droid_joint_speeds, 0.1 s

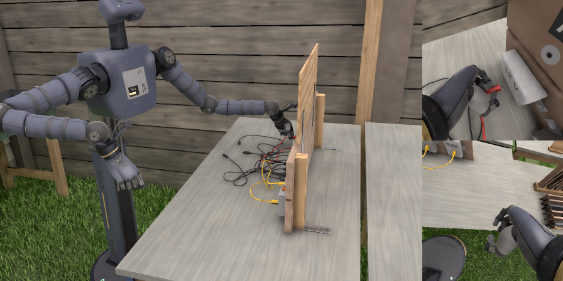R joints -32 84 17 125 76 -56 48, 386 -328 192, -26 33 -91, 95 -8 -30, 13, tips 18 27 106, 17 67 108, 6 43 74, -10 40 66, -21 39 60. L joints 22 33 4 65 -1 -72 103, 559 602 49, 45 -4 -89, 26 -95 17, 3, tips 18 -33 107, 19 -57 107, 6 -45 62, -10 -43 56, -22 -42 50. Torso joints 784. Base. Camera 1298 -1139 828, -54 75 -38, 82 56 -5

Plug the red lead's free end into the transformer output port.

[0.00, -0.03, 0.02, 0.01, -0.01, -0.03, -0.01, 0.86, 0.000, 0.000, 0.000, 0.000, 0.000, 0.000, 0.000, 0.000, 0.000, 0.000, 0.000, 0.000, 0.000, 0.000, 0.000, 0.18, -0.02, -0.05, -0.22, -0.04, 0.07, -0.03, 1.00, 0.000, 0.000, 0.000, 0.000, 0.000, 0.000, 0.000, 0.000, 0.000, 0.000, 0.000, 0.000, 0.000, 0.000, 0.000, 0.000, 0.000, 0.000, 0.00]
